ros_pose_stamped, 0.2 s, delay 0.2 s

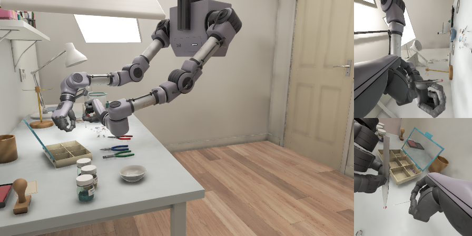R 656 -134 785, -19 13 -97, 87 48 -10, 0, tips 16 42 108, 21 49 109, 5 44 65, -12 42 57, -28 39 53. L 609 -93 866, 62 -76 -20, 50 58 -64, 0, tips 15 -39 108, 21 -53 109, 5 -44 66, -12 -41 58, -27 -39 53. Base. Camera 1021 1034 1108, -63 -75 -23, -76 64 0
right_pose: {position: {x: 0.6556, y: -0.1338, z: 0.7847}, orientation: {x: -0.508, y: -0.853, z: -0.009, w: 0.117}}
right_gripper: {position: 0.0000}
right_thumb: {thumb_x: 0.0158, thumb_y: 0.0423, thumb_z: 0.1075}
right_index: {index_x: 0.0211, index_y: 0.0494, index_z: 0.1085}
right_middle: {middle_x: 0.0050, middle_y: 0.0445, middle_z: 0.0648}
right_ring: {ring_x: -0.0117, ring_y: 0.0422, ring_z: 0.0571}
right_little: {little_x: -0.0276, little_y: 0.0394, little_z: 0.0525}
left_pose: {position: {x: 0.6095, y: -0.0931, z: 0.8658}, orientation: {x: 0.067, y: 0.772, z: -0.451, w: 0.443}}
left_gripper: {position: 0.0000}
left_thumb: {thumb_x: 0.0152, thumb_y: -0.0389, thumb_z: 0.1079}
left_index: {index_x: 0.0214, index_y: -0.0527, index_z: 0.1095}
left_middle: {middle_x: 0.0050, middle_y: -0.0445, middle_z: 0.0658}
left_ring: {ring_x: -0.0116, ring_y: -0.0414, ring_z: 0.0582}
left_little: {little_x: -0.0275, little_y: -0.0391, little_z: 0.0528}
base: {forward: 0.0000, left: 0.0000, turn_left: 0.000}

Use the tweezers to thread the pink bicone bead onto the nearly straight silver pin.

right_pose: {position: {x: 0.6523, y: -0.1329, z: 0.7884}, orientation: {x: -0.508, y: -0.853, z: -0.009, w: 0.117}}
right_thumb: {thumb_x: 0.0164, thumb_y: 0.0447, thumb_z: 0.1065}
right_index: {index_x: 0.0212, index_y: 0.0478, index_z: 0.1074}
right_middle: {middle_x: 0.0050, middle_y: 0.0440, middle_z: 0.0651}
right_ring: {ring_x: -0.0115, ring_y: 0.0417, ring_z: 0.0575}
right_little: {little_x: -0.0273, little_y: 0.0395, little_z: 0.0524}
left_pose: {position: {x: 0.6071, y: -0.0923, z: 0.8682}, orientation: {x: 0.073, y: 0.763, z: -0.456, w: 0.452}}
left_thumb: {thumb_x: 0.0158, thumb_y: -0.0420, thumb_z: 0.1066}
left_index: {index_x: 0.0214, index_y: -0.0492, index_z: 0.1076}
left_middle: {middle_x: 0.0050, middle_y: -0.0440, middle_z: 0.0661}
left_ring: {ring_x: -0.0114, ring_y: -0.0413, ring_z: 0.0586}
left_little: {little_x: -0.0272, little_y: -0.0391, little_z: 0.0533}
base: {forward: 0.0001, left: 0.0001, turn_left: 0.000}
